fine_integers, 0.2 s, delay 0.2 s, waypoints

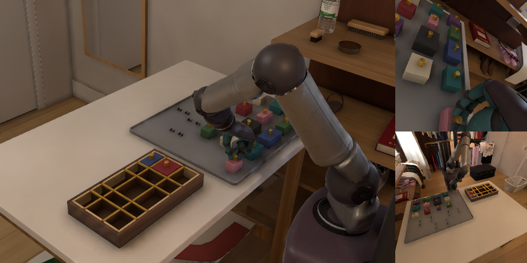R 407 -132 57, 0 0 -100, -52 -85 0, 7, tips 15 36 124, 23 58 125, 6 59 125, -10 40 61, -21 40 55. Base. Camera -55 990 880, 39 -75 -53, -87 -50 6
40729,-13244,5684,-30228,8483,-6,725,1531,3597,12439,2310,5794,12492,629,5850,12501,-974,3995,6102,-2136,4001,5496,0,0,0

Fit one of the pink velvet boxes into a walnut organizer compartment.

42409,-7834,12523,-31009,4939,-20,0,1528,4161,12275,2318,5658,12427,624,5682,12509,-978,4048,5994,-2119,4054,5391,52,35,0
